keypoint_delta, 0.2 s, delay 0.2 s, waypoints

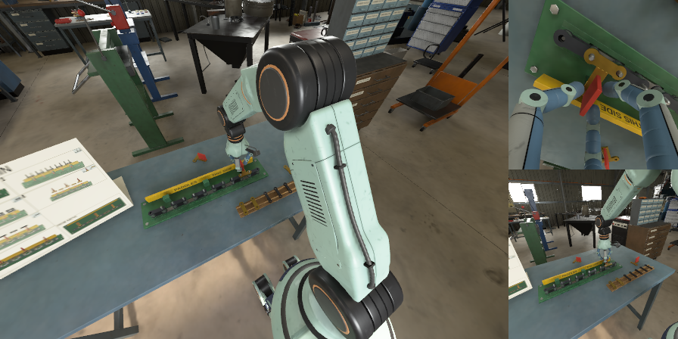R -61 572 477, 5 100 0, -89 4 -46, 27, tips 0 -21 147, 18 11 146, -19 11 147. Base. Head -28 52. Camera 643, 0 79 62, 100 0 0

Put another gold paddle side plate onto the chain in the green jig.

R500482500504500502496500498t500498500i502501500m499501500 B500500500 E502500
